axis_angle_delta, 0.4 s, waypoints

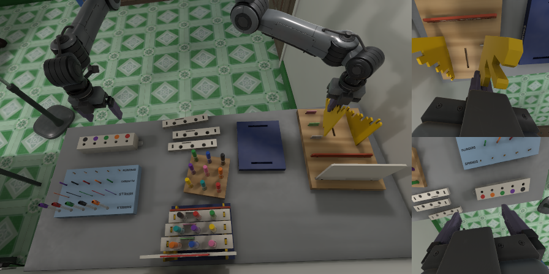R 259 -251 253, 0 0 -100, 0 -100 0, 94. L 242 551 164, 0 0 -100, -31 -95 0, 6. Base. Camera 684 143 838, -47 -7 -88, 3 99 -10

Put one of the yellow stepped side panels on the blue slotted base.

right position: 0.0 0.0 0.0; rotation: 0.84 0.31 -0.44 0.3
left position: -0.6 -9.1 1.7; rotation: -0.01 -0.01 -1.00 29.9; gripper: 0.0
base: 0.0 0.0 0.0
